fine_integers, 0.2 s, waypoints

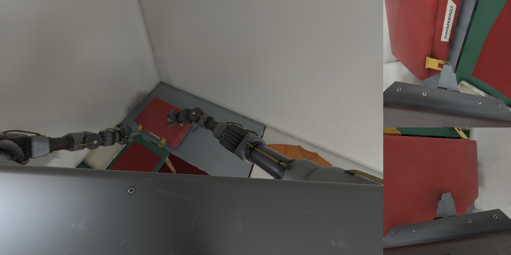R 572 181 129, 32 63 -70, 32 63 71, 0. L 478 400 90, 54 -28 -79, -70 36 -61, 0. Base. Head 3 61. Camera 114 4 861, 48 3 -87, 5 -100 0
57221,18057,12864,6372,26697,11099,0,47831,39961,8966,-14050,22951,-7835,0,0,0,0,534,10659

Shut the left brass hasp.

57274,17990,12130,6376,26705,11084,11,48423,39629,7299,-13835,22592,-8368,41,0,0,-6,624,10631
